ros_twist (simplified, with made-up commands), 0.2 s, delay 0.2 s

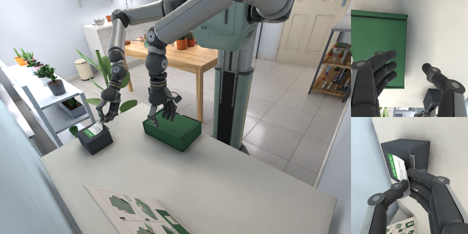R 670 -259 904, 69 15 -71, -72 3 -69, 0, tips 0 -10 144, 23 5 145, 0 5 147, -23 2 146. L 557 23 945, 7 0 -100, 100 4 7, 48, tips 0 34 145, 23 -32 146, 0 -32 147, -23 -32 146. Base. Camera 949 490 1386, -58 -57 -58, -66 75 -9

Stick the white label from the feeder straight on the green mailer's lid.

right_twist: {linear: {x: 0.028, y: 0.007, z: 0.131}, angular: {x: 0.00, y: 0.00, z: 0.00}}
right_gripper: {position: 0.000}
right_thumb: {thumb_x: 0.000, thumb_y: 0.000, thumb_z: 0.000}
right_index: {index_x: 0.000, index_y: 0.000, index_z: 0.000}
right_middle: {middle_x: 0.000, middle_y: 0.000, middle_z: 0.000}
right_ring: {ring_x: 0.000, ring_y: 0.004, ring_z: 0.005}
left_twist: {linear: {x: 0.000, y: 0.000, z: 0.000}, angular: {x: 0.00, y: 0.00, z: 0.00}}
left_gripper: {position: 0.048}
left_thumb: {thumb_x: 0.000, thumb_y: 0.000, thumb_z: 0.000}
left_index: {index_x: 0.000, index_y: 0.000, index_z: 0.000}
left_middle: {middle_x: 0.000, middle_y: 0.000, middle_z: 0.000}
left_ring: {ring_x: 0.000, ring_y: 0.000, ring_z: 0.000}
cmd_vel: {linear: {x: 0.000, y: 0.000}, angular: {z: 0.00}}
